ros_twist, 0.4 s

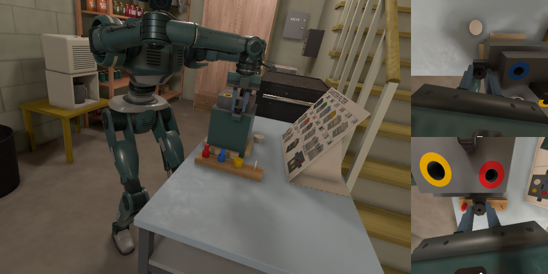R 474 84 207, 0 0 -100, 73 69 -1, 27. L 359 277 205, 0 0 -100, 31 -95 0, 27. Base. Camera 1000 -583 433, -65 65 -39, 66 74 13

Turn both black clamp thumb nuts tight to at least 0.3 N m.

right_twist: {linear: {x: 0.000, y: 0.000, z: -0.001}, angular: {x: 0.00, y: 0.00, z: -2.23}}
right_gripper: {position: 0.018}
left_twist: {linear: {x: -0.001, y: -0.002, z: 0.000}, angular: {x: 0.00, y: 0.00, z: -2.22}}
left_gripper: {position: 0.018}
cmd_vel: {linear: {x: 0.000, y: 0.000}, angular: {z: 0.000}}
